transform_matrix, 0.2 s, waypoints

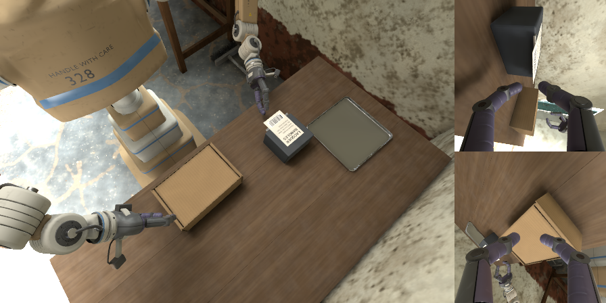R 547 -105 983, 16 50 -85, -66 -58 -47, 29, tips 0 -23 146, 0 22 146. L 444 349 897, 87 -46 -19, 21 0 98, 23, tips 0 20 146, 0 -20 146. Base. Camera 705 -1 1585, -30 21 -93, 63 77 -3
right matrix: 0.735 -0.658 0.164 0.547 -0.635 -0.585 0.505 -0.105 -0.236 -0.475 -0.848 0.983; gripper: 0.029; thumb: 0.000 -0.023 0.146; index: 0.000 0.022 0.146
left matrix: 0.451 0.211 0.867 0.444 0.887 0.001 -0.462 0.349 -0.098 0.978 -0.187 0.897; gripper: 0.023; thumb: 0.000 0.020 0.146; index: 0.000 -0.020 0.146
base: 0.000 0.000 0.000

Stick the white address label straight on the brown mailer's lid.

right matrix: 0.736 -0.657 0.164 0.548 -0.635 -0.585 0.504 -0.106 -0.235 -0.475 -0.848 0.983; thumb: 0.000 -0.024 0.146
left matrix: 0.452 0.212 0.867 0.445 0.887 0.000 -0.462 0.347 -0.098 0.977 -0.187 0.897
